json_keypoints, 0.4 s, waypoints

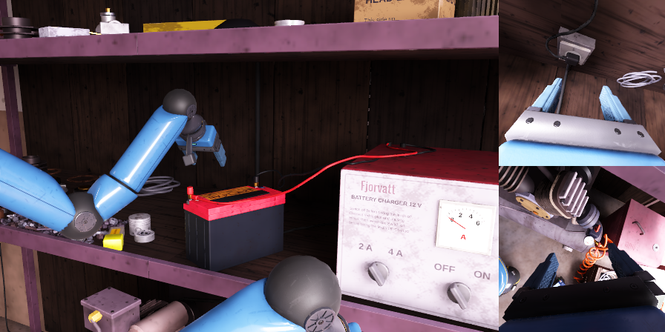R 671 -225 806, 40 28 -87, 90 -31 31, 94. L 673 488 989, 42 59 -69, -82 58 0, 72. Camera 401 -655 1216, 32 93 -21, 95 -32 0
{"right": {"points": [622.7, -258.1, 910.6, 619.4, -207.2, 787.9, 721.8, -242.4, 823.5]}, "left": {"points": [622.5, 417.3, 1071.5, 635.4, 515.1, 989.1, 710.7, 461.9, 989.3]}}

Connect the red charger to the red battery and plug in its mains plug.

{"done": true}
